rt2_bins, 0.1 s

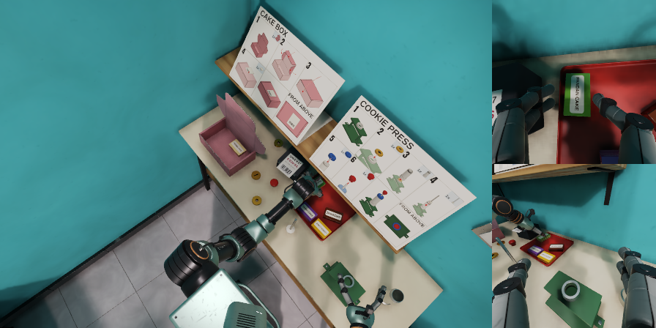R 470 -171 1033, 81 47 -34, 50 -87 0, 126, tips 0 -75 146, 12 74 147, -12 74 147. L 702 217 876, 59 5 -81, -14 -98 -16, 56, tips 0 37 145, 12 -36 147, -12 -36 147. Base. Camera 91 46 2238, 30 30 -91, 74 -68 2

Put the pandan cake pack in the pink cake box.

0 128 128 128 128 128 128 0 128 128 128 128 128 128 128 128 128 129 128 122 128 128 128 151 128 130 129 128 127 129 128 126 129 128 128 128
